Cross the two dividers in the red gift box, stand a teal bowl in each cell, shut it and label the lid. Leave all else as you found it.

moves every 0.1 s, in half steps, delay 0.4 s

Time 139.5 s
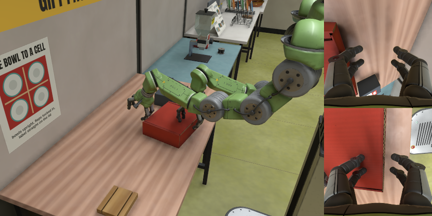C530 R535687536487599507584515448061t519462647i518538647m482538646r482462647e617647535 L473687558469587537421454540070t519543647i518457646m482456646r482543647e553636486

R502486499t500508500i500492500m500492500r500508500 L490458487i500494500
R502470499t500512500i500488500m500488500r500512500 L486434465501496502500i500497500
R502454499t500512500i500488500m500488500r500512500 L492428441500492500500i500503500
R504448499t500512500i500488500m500488500r500512500 L505442414498490501500i500504500
R500448504503500501500t500504499i500494499m500494499r500506499 L517458396498486501500i500504500
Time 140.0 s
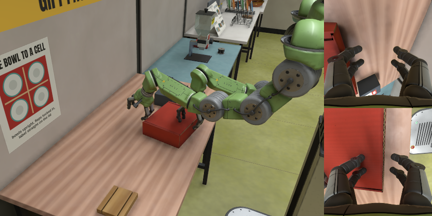C530 R535687536487599507584515449058t519463647i518537647m482537647r482463647e617647535 L472685557469587537421454540073t519543647i518454646m482456646r482543647e553636486

R488462539523502508500t500514495i500479493m500479493r500521493 L524472385496484500500
R473476577543504517500t500502500i500496500m500497500r500503500 L524474385496484500500
R464480600558504522500t500508498i500489497m500489497r500511497 L522476386496484500500
R462472610567502523500t500496502i500506503m500506503r500494503 L522476386496484500500
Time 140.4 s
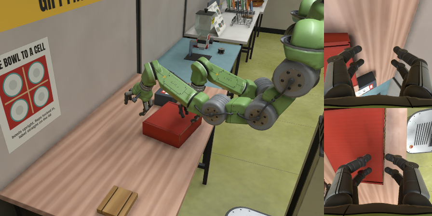C530 R535678536488599507585514449029t519479647i518523647m482523647r482477647e616643535 L471673544466587535419454536072t519543647i518455646m482456646r482543647e554636480

R463460607573498523500 L522474388496484500500
R465452598579494520500 L522474388495484498500
R468442582585490518500i500503501 L524474387495484498500
R471432563587482519500 L524476385496484500500
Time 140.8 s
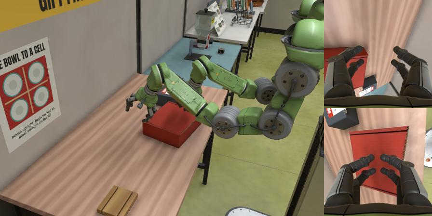C530 R529672554477590537580539455010t519486644i518511644m482512644r482488644e615643535 L476667520462587529416454527070t519543647i518457646m482456646r482543647e562642469

R479424534590472516500 L522474388496484500500
R486420503591466513500 L522474388496484500500
R492420464591458513500 L524474387496482500500
R498422430590448510500 L524474385496482500500
